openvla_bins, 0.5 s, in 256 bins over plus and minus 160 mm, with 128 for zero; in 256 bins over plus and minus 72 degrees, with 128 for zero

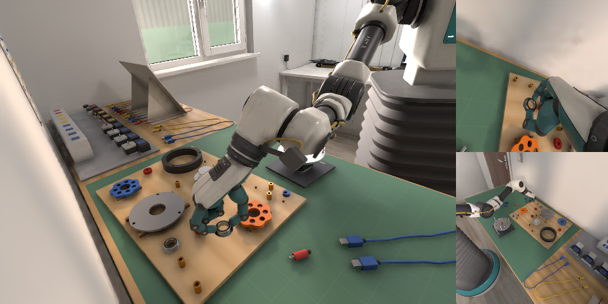R -10 141 426, 9 87 48, -93 24 -26, 12, tips 18 27 107, 18 64 108, 6 44 66, -10 40 59, -21 40 53. Base. Camera 387, -9 -87 -48

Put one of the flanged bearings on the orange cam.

196 90 120 128 127 128 0 128 128 128 128 128 128 128 129 127 128 129 127 128 128 128 128 128 128
